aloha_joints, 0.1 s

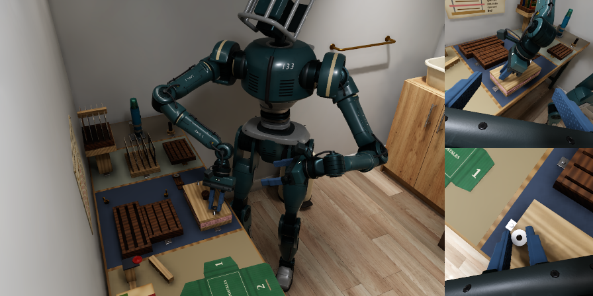R joints 80 26 -116 103 40 -63 -83, 475 -83 83, 48 1 -88, 4 -100 1, 22. L joints 27 37 -22 103 -77 79 -63, 432 106 264, -4 -91 -42, -100 7 -5, 110. Torso joints 494. Base. Camera 1362 322 980, -77 -32 -55, -38 92 -1
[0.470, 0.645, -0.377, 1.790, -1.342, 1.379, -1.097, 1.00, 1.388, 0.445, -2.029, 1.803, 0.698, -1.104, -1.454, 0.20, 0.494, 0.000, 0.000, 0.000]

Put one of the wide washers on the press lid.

[0.470, 0.645, -0.377, 1.790, -1.341, 1.379, -1.097, 1.00, 1.390, 0.442, -2.027, 1.784, 0.708, -1.092, -1.467, 0.00, 0.494, 0.000, 0.000, 0.000]
